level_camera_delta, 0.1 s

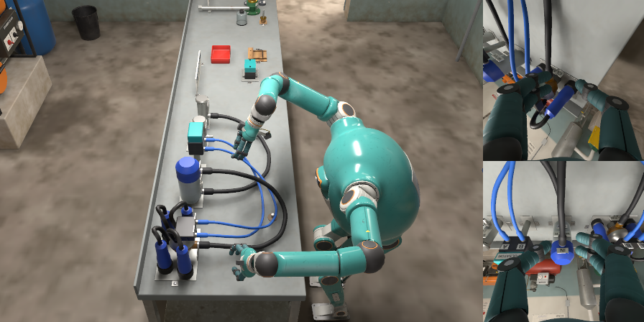R -22 1178 1242, -44 90 -3, 6 0 -100, 37, tips 0 -27 145, 12 27 146, -12 26 146. L -24 1313 848, -41 74 53, -1 58 -82, 36, tips 0 27 146, 12 -26 147, -12 -26 147. Base. Camera 2357, 0 70 71, 100 0 0

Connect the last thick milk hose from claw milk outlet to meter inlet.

done
